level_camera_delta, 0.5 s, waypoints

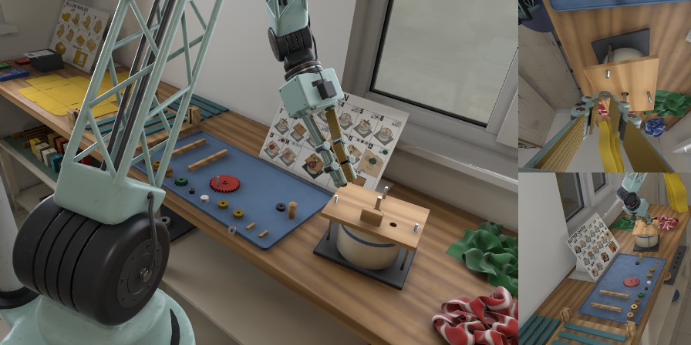R 227 496 812, 41 75 -53, 79 0 61, 21. Base. Camera 716, 3 53 85, 100 -7 0

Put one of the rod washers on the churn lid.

R496531506500500500491 B500500500
